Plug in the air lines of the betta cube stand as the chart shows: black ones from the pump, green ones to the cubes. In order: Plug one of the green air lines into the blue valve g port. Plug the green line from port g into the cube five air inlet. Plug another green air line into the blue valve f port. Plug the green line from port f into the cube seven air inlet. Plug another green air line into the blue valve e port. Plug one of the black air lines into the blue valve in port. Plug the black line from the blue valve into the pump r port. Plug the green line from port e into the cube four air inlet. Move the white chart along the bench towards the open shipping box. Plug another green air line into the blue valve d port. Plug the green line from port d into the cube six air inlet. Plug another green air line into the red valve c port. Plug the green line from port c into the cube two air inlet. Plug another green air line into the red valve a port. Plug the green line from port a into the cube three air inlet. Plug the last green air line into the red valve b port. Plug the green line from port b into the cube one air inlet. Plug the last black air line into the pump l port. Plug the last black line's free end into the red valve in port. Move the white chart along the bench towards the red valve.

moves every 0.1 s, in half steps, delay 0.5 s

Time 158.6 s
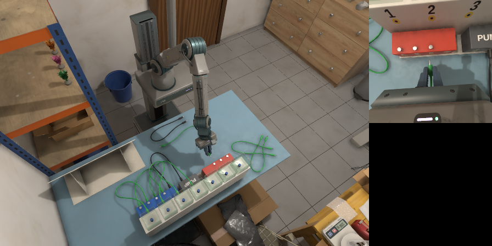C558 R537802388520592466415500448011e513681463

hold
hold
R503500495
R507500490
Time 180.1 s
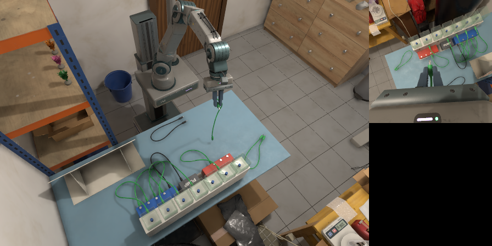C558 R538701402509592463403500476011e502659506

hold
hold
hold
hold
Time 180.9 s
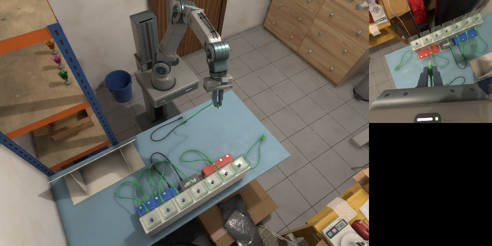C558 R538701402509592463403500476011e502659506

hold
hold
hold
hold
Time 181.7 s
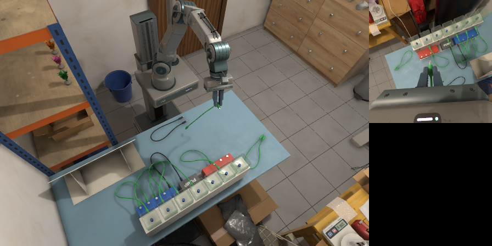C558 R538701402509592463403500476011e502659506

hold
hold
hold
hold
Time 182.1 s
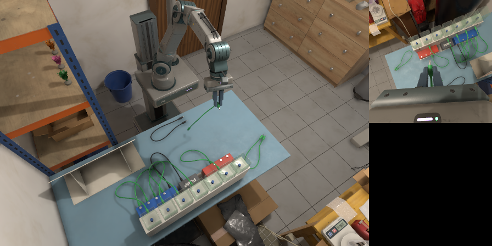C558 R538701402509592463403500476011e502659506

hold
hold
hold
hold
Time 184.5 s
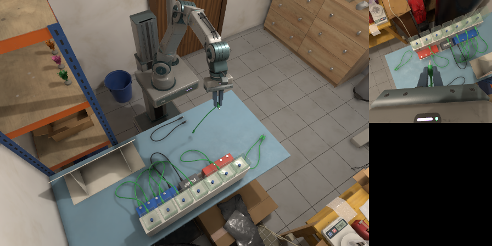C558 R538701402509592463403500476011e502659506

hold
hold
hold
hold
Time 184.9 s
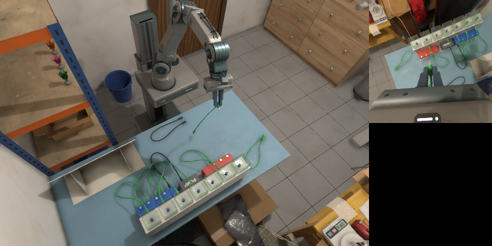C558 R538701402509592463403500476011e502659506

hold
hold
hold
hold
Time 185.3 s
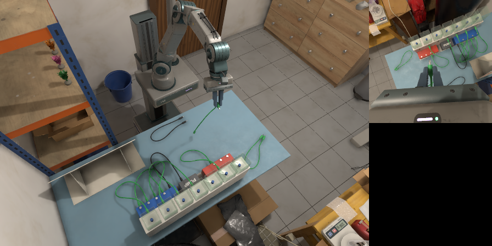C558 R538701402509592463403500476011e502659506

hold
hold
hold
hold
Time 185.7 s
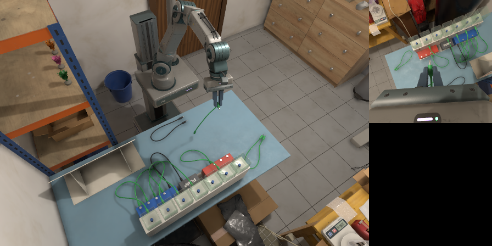C558 R538701402509592463403500476011e502659506

R502516501
R507538499500498500500
R512566497500494500500
R517590497498490499500
R520606496498490499500
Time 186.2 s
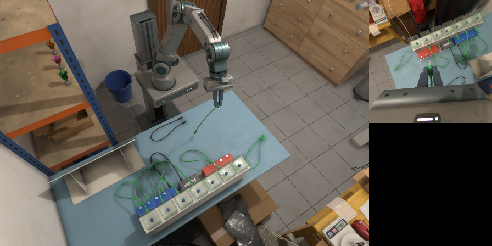C558 R538701402509592463403500476011e502659506

R520610496498490499500
R520612494498490499500e532516489
R521612497498490499500e536518484
R521614497498490499500e537520478
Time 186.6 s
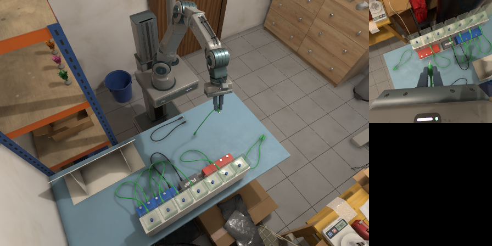C558 R540714402510592463404500473011e503659506

R520614496498490499500e534522470
R520612496499490497500e534524466
R521612497501490498500e533528458
R521612497500490500500
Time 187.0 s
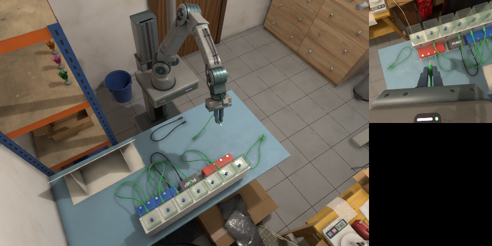C558 R545738401513592463406500466011e509662503

R520614496498490499500
R520612496498488499500
R520612496498490499500
R520608494499490497500
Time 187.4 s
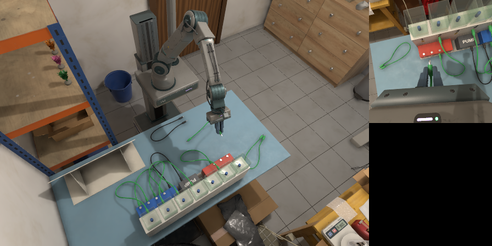C558 R549762400517592464409500459011e517667496

R520602496499492497500
R514588494499494497500
R512572493500496500500
R508550493
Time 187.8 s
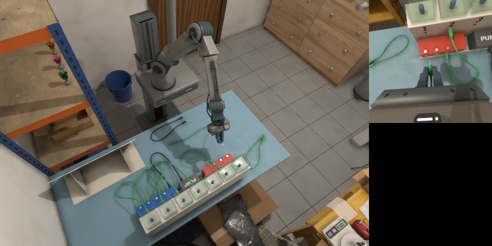C558 R553786399519591464412499452011e522675484

R507530495
R504512497
R500504500
hold
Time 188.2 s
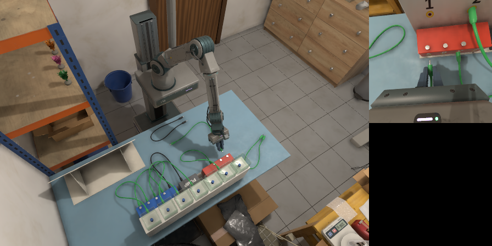C558 R557805398521591464414500448011e523684470

hold
hold
hold
hold
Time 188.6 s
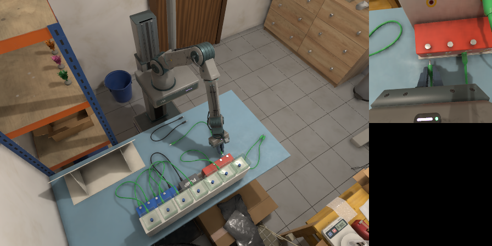C558 R558810397521591465415500448011e523686467

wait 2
R502500492
R504498487500498500500
R508500484
R510498485
R511500486e513510502
R510500485e513512502
R510502478e513514500
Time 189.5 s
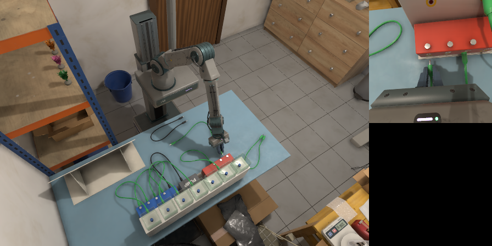C558 R558810396521591465415500448011e524687466

R510502478e510512498
R510502478e509510495
R510502480e504508495
Re500504496
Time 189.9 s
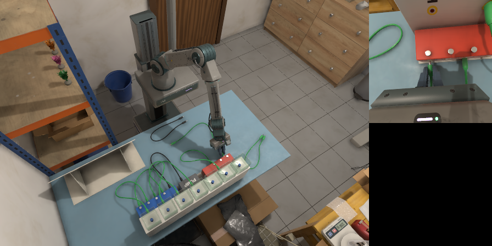C558 R560809394522591465415500447011e526689467

R505502489496500498500
R502500492
R500500496
R499500497
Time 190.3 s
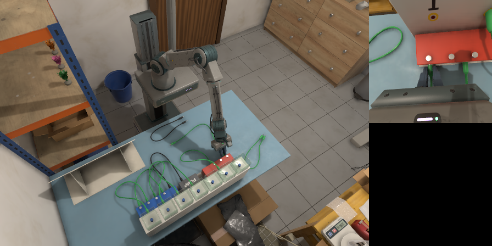C558 R561809392521592466415500447011e527690467

hold
hold
R499500497498502499510
R501500498498500499509
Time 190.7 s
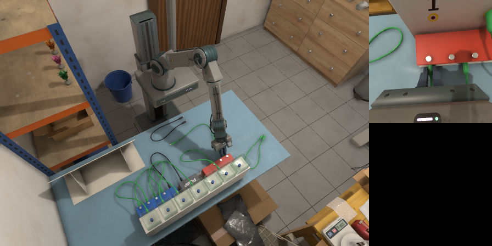C558 R561809392522591466415500447011e527690466

R500502500500500500500
R500500500
hold
hold
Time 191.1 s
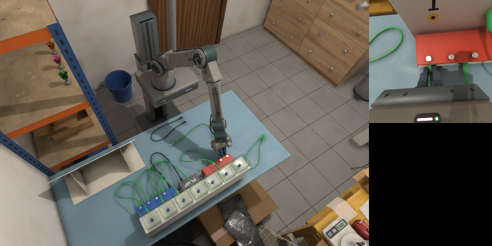C558 R561809392522591465415500447016e526690466

hold
hold
R498492504
R495484506
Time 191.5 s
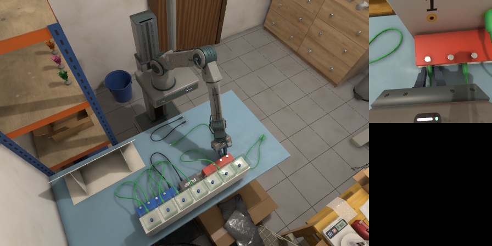C558 R561810392522591465415500447020e526690466

R484466510500506500500
R473448514500512500500
R456428517500522500500
R438418519500534500500e505456582
R422426520500544500500e512466586
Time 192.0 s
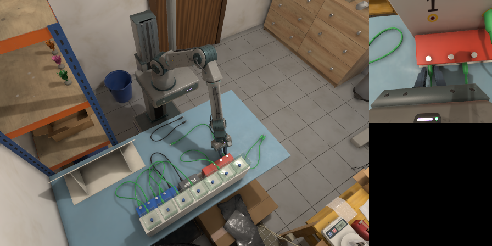C558 R560808392522591465415500447020e526688467

R410446521500552500500
R397478524502562501500
R389504527501568503500
R384522528501572503500
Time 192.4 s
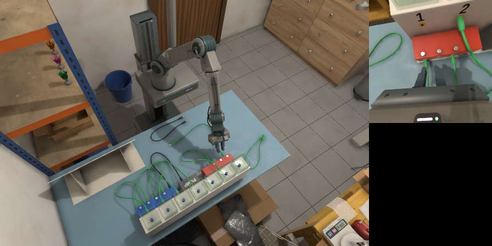C558 R551794396516591462408500461020e525680479

R381530529499572502497
R381532531500574500500
R382532534502572501500e549552499
R386534534502570501500
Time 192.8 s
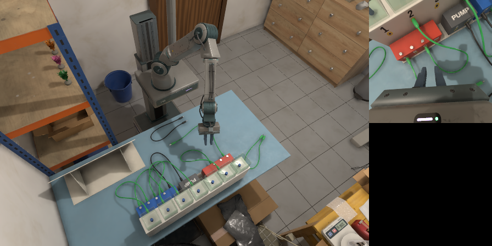C558 R531788401499591459400501503020e530678493

R393536533500566500500
R414542527500554500500
R438546519502540501500
R466542510502522501500
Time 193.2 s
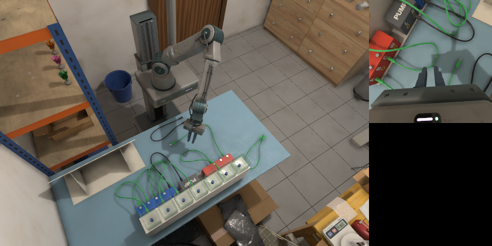C558 R506794408479591465415501553017e538686494

R487532505
R496516503
hold
hold
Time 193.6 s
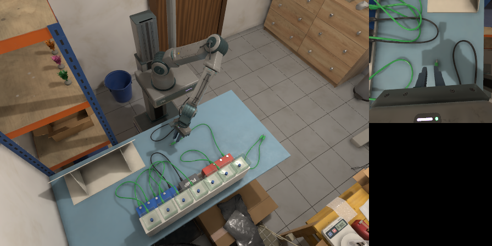C558 R488803414467591477443500582017e544695487

hold
R500516500498502504500
R498530504497504505500
R498540504496504505500
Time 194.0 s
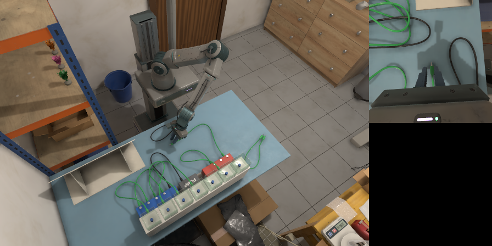C558 R486807414466591478446500584017e544697484

R498540504496504503500
R497530501e510526489
R499520502e506518492
Re499506493
hold
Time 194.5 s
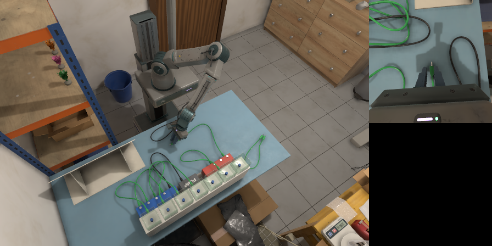C558 R486811415463590477447500585017e546702483

hold
R500504500500500500483
R500502500
hold
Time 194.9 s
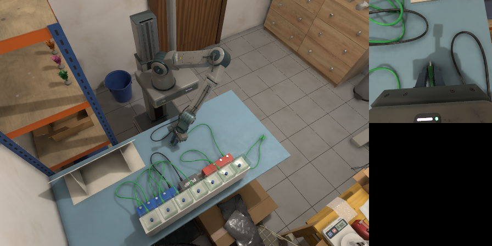C558 R486816415462589476448501585017e547705481

hold
hold
R501490498
R502476496500498500500
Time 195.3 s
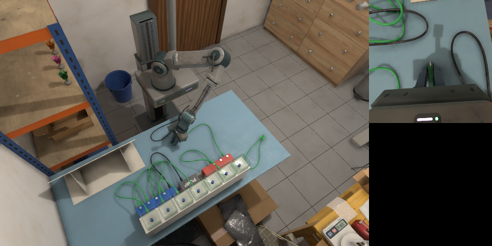C558 R486816415462589477448500585011e547705482

R504450491500492500500
R511428481500484500500
R523410467500470500500
R533404454500460500500
R539410448500452500500
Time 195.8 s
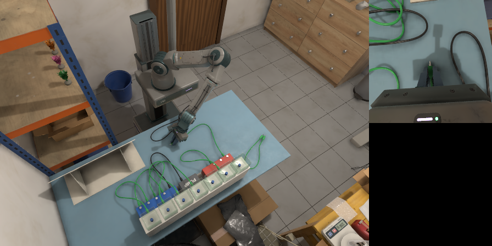C558 R486815415462589477448500585011e547704483

R541424442499446502500
R544450437499440502500
R549476435500436500500
R550492433501432498500e416454444
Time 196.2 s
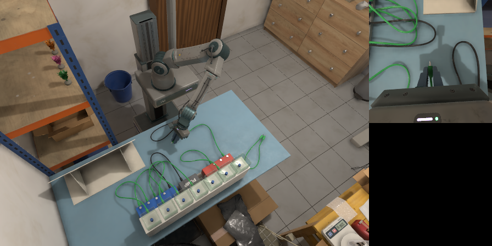C558 R489799410467590471435500576011e542692489

R552496434501430498500e411464435
R554498435500430500500e410472430
R556500434498432499500e415486428
R559504433501432498500e429504426
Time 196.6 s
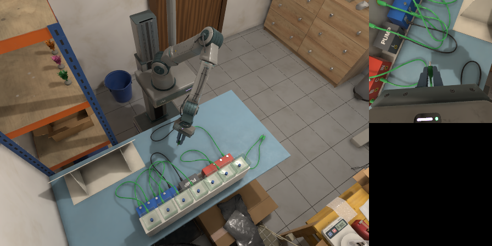C558 R499786397480589460410500544011e529679487

R560510431503434499500e450524425
R558516430503446499500e475540428
R552522434503460499500
R546522442503476499500
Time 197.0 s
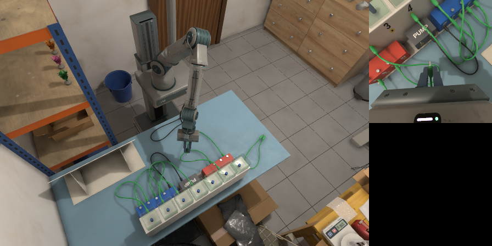C558 R509785383501590456400499495011e512674473

R535520450503490499500
R525514466
R515508478
R507504490
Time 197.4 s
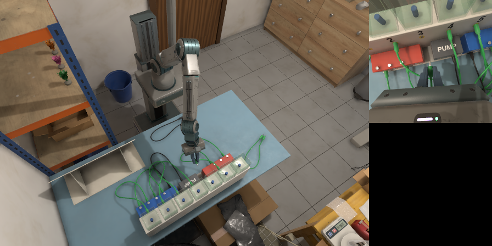C558 R521787369519590462411499454011e506681458

hold
hold
R500498500
hold
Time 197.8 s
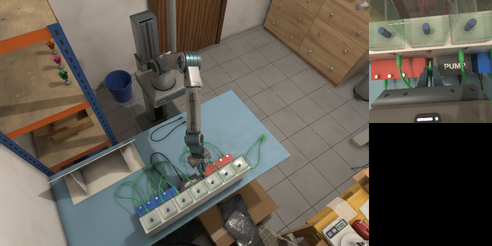C558 R528791359522591465415500447011e508688452

hold
R502500496
R504500491
R507502486
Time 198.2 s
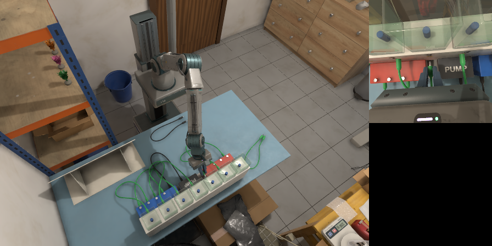C558 R528791359522591464415500447011e508689452

R508502484
R510500485
R510500485500502500500
R510498483
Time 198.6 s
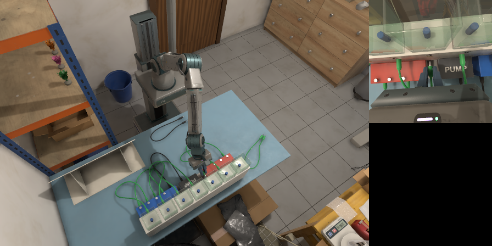C558 R529791358522591465415500447011e509689452

R511498481
R511498481
hold
hold
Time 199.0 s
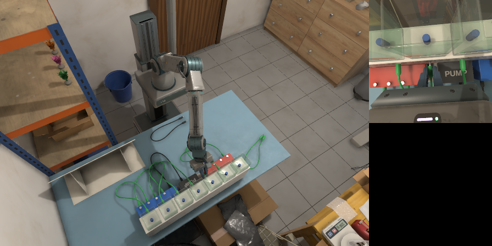C558 R530791355522591465415500447011e510692450

R505498494
R502498496
R500498500
hold
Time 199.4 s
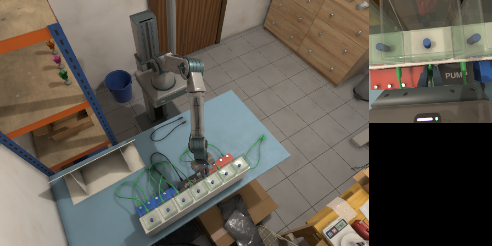C558 R532791353521592466415500448011e511694449

R500498500
hold
hold
R499500497498500499510
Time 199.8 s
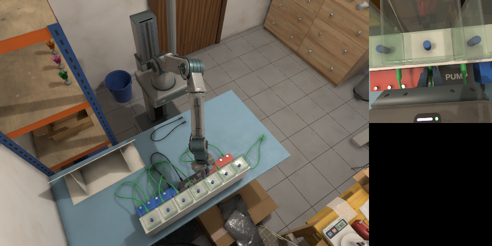C558 R532791353521591465415500448011e511694449

R499500497498500499509
R501500498
hold
hold
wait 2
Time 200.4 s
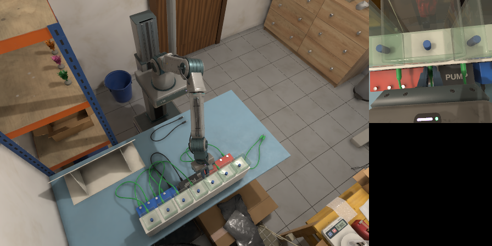C558 R532791353522591464415500448021e511693449

hold
R498492504
R498484508500498500500
R505472527500490500500
R514468549500480500500
